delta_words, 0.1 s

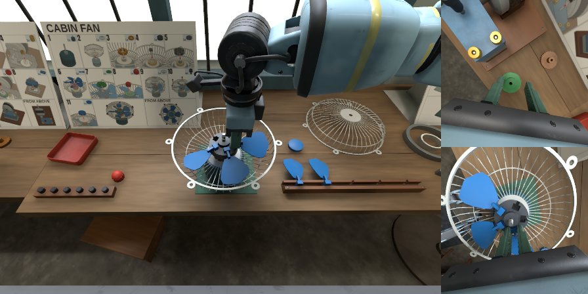R 34 345 291, -1 100 1, 3 -1 100, 13. L -686 417 283, -17 97 18, 72 0 69, 44. Base. Head 0 52. Camera 1260, 0 79 62, 100 0 0

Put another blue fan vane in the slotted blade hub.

R down 3 close 13 L right 0 B500500500
